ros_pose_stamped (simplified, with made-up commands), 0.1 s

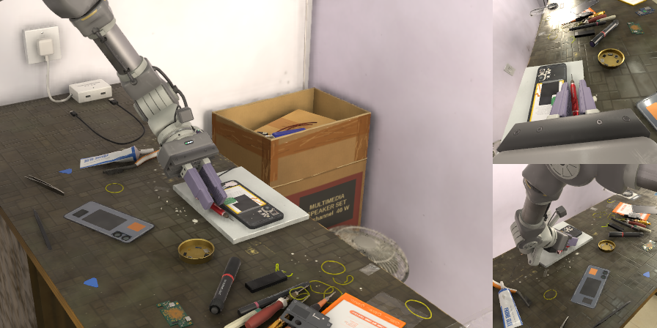R 581 -194 39, -5 -83 -56, -100 6 0, 19. Camera -110 -1078 667, 59 67 -45, 76 -65 1
pose: {position: {x: 0.5813, y: -0.1945, z: 0.0385}, orientation: {x: 0.604, y: -0.644, z: 0.322, w: 0.342}}
gripper: {position: 0.0188}

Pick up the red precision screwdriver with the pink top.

pose: {position: {x: 0.5799, y: -0.1939, z: 0.0361}, orientation: {x: 0.604, y: -0.644, z: 0.321, w: 0.342}}
